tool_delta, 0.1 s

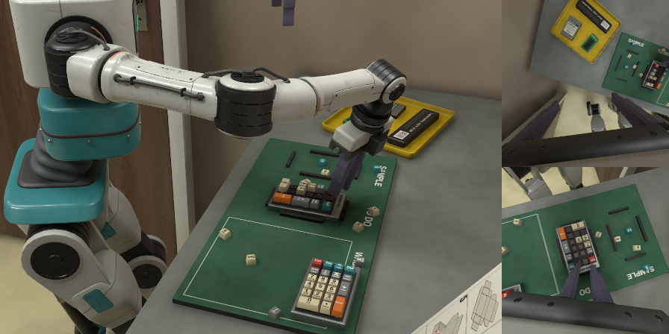R 183 709 1063, -20 96 18, 69 1 73, 24. L 77 480 1460, 0 100 0, 15 0 -99, 128. Base. Camera 1580, 0 53 85, 100 -1 0

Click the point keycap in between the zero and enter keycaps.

R460534496494499521500 L500500500 B500500500
